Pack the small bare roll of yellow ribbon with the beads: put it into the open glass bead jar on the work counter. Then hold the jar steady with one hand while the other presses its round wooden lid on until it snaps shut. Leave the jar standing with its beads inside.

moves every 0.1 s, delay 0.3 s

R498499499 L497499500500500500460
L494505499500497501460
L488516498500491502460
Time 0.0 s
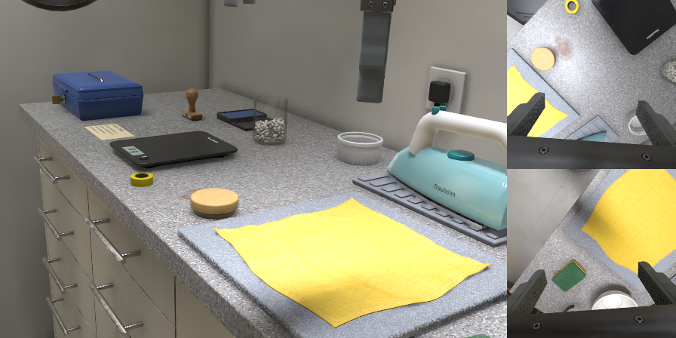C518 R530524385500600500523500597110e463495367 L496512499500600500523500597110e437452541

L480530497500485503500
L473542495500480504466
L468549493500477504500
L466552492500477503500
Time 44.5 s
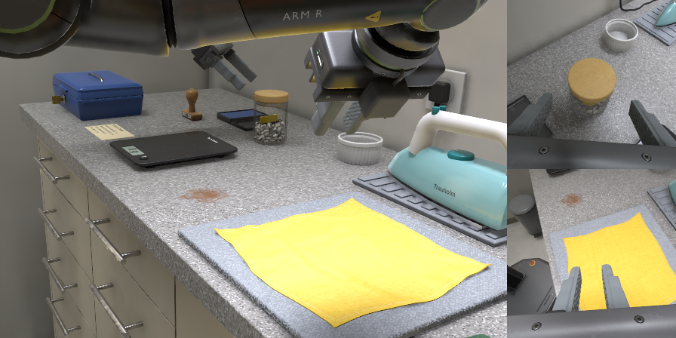C518 R523537401480571568596500529024e461502353 L501556567574565483477500403092e410480541

hold
hold
hold
hold
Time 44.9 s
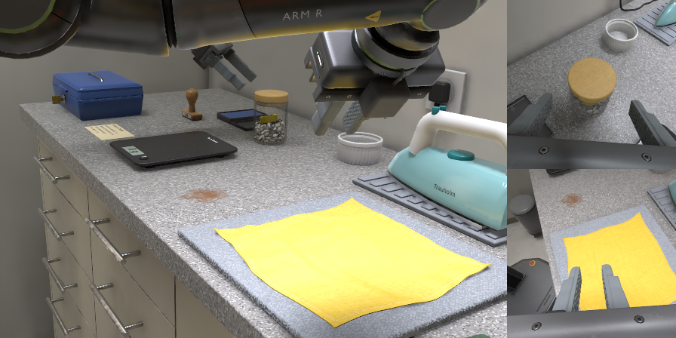C518 R523537401480571568596500529024e461502353 L501556567574565483477500403092e410480541

hold
hold
L498498498
hold
L498498499
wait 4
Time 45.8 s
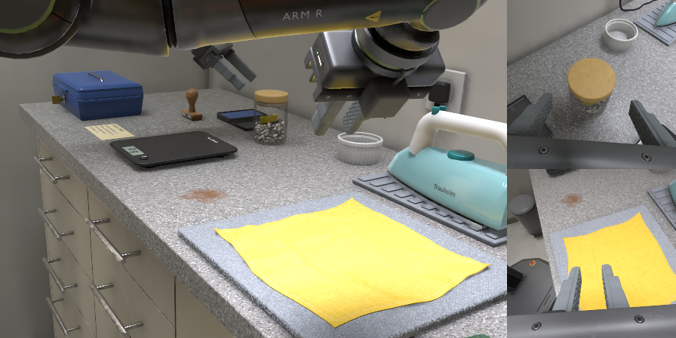C518 R523537401480571568596500529024e461502353 L501556567574565483477500403092e409480541

hold
hold
hold
hold
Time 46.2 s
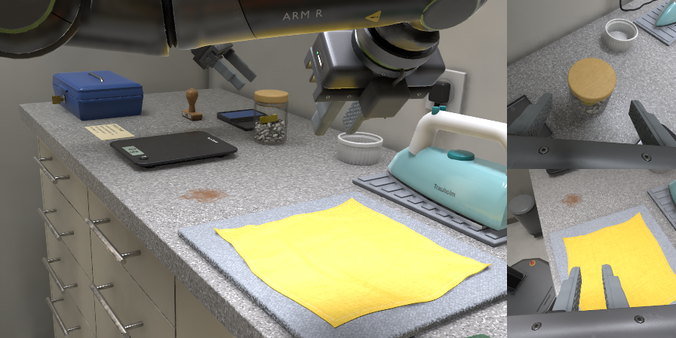C518 R523537401480571568596500529024e461502353 L501556567574565483477500403092e409480541

done
